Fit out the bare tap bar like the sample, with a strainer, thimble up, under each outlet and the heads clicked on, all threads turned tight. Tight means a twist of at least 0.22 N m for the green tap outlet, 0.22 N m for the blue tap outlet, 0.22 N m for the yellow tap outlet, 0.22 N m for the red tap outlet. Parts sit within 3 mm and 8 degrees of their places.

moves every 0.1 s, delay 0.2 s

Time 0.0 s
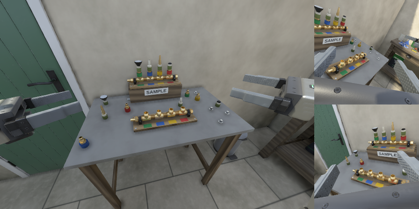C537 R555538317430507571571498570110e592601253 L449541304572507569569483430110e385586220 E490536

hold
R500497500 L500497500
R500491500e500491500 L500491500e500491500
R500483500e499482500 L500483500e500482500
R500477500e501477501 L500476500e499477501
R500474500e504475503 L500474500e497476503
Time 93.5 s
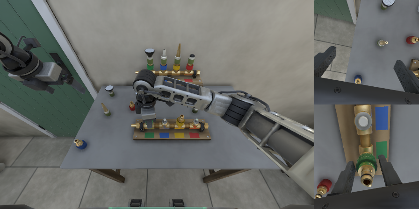C550 R490611313500600499515499401045e559568296 L414575326501594534600500499110e374552253 E500549

R500500500500496500500
R500500500500476500500
R500500500500454500500
R500500500500443500500
R501500500500441500500
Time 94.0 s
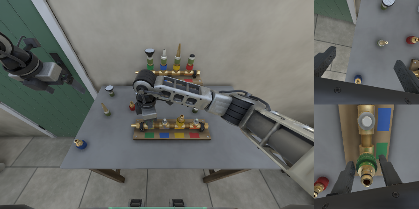C550 R490611313500600500538500408045e560566297 L414575326501594534600500499110e374552254 E500549

R501500500500441500500
R500500500500442500500
R500500500500442500500
R500499500500441500500
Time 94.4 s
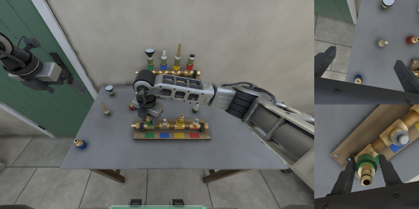C550 R490611313501600500596499471045e561560299 L414575326501594534600500499110e374552254 E500549

R500499500500441501500
R500500500500441500500
R500500500500441500500
R499500500500441500500
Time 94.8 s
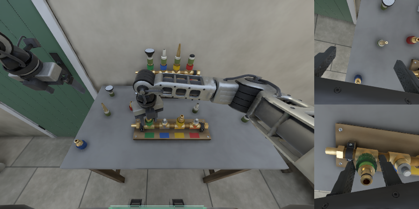C550 R490611313500600500584500555045e561555301 L414575326501594534600500499110e374552254 E500549

R500500500500442500500
R500500500500442500500
R500500500500441500500
R500500500500441500500
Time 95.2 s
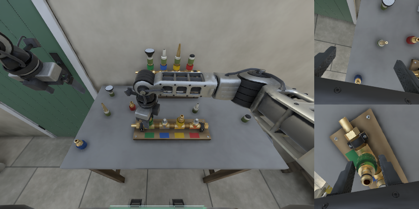C550 R490611313500600500501500600045e561551302 L414575326501594534600500499110e374552254 E500549

R500500500500441500500
R500500500500441500500
R500500500500441500500
R500500500500446500500
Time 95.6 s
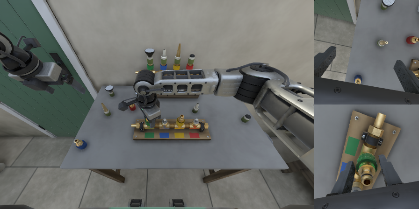C550 R490611313500600500430500572045e561548303 L414575326501594534600500499110e374552254 E500549

R500500500500466500500
hold
R500500500500498500500
hold
